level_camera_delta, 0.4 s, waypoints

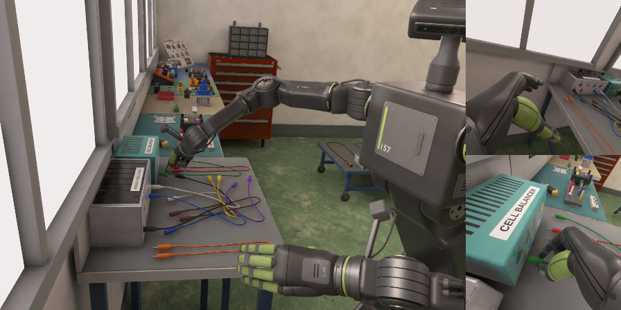R -199 558 1242, -45 89 -2, -6 0 100, 2, tips 14 35 124, 16 58 125, 7 45 63, -10 43 56, -22 42 51. L 98 411 572, -30 53 79, 95 23 21, 96, tips 15 12 123, 21 -106 124, 4 -106 125, -13 -107 122, -28 -104 102. Base. Camera 602, 2 36 93, 100 -6 0

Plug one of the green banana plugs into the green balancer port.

R498501499500500500498t503511497i502491497m500500500r500500500l501499500 L500500499 B501500500
